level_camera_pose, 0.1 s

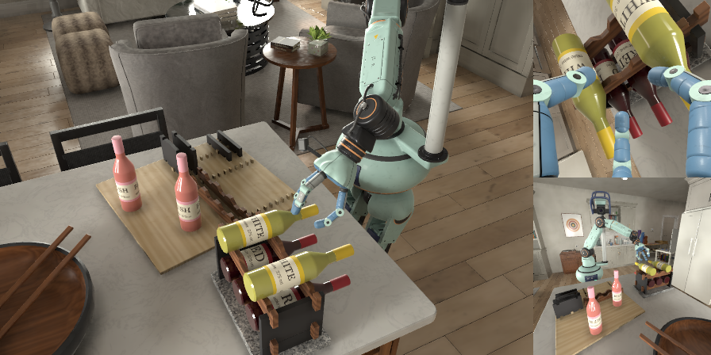R 72 703 811, -60 71 -37, 47 68 56, 61, tips 0 -39 147, 33 20 147, -34 19 147. Base. Camera 954, -1 60 80, 100 2 0
R518676453440571463547568556061t500500500i500500500m500500500 B500500500

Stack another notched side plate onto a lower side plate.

R515676457442573464558568544062m499500500
